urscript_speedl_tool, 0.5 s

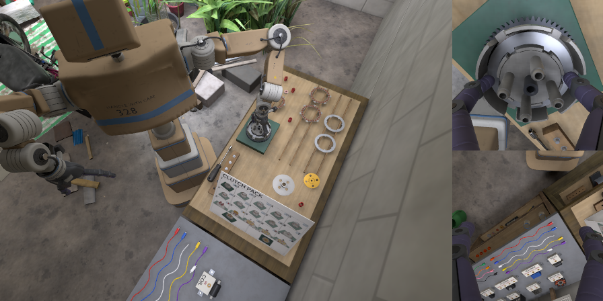R -472 686 179, 0 100 0, 93 0 36, 126, tips 0 -74 146, 0 74 147. L 133 1044 567, 0 100 0, 48 0 -87, 86, tips 0 53 146, 0 -49 147. Base. Camera 1961, -4 92 39, 100 4 0

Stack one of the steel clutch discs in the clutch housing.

speedl(in_tool([0.000, 0.000, 0.000, 0.00, 0.00, 0.00]), a=5) # right
rq_move(0) # right
set_thumb([0.000, 0.000, 0.000]) # right
set_index([0.000, 0.000, 0.000]) # right
speedl(in_tool([0.001, -0.001, 0.002, 0.00, 0.00, 0.00]), a=5) # left
rq_move(55) # left
set_thumb([0.000, 0.037, 0.000]) # left
set_index([0.000, -0.061, 0.003]) # left
set_base([0.000, 0.000, 0.000])
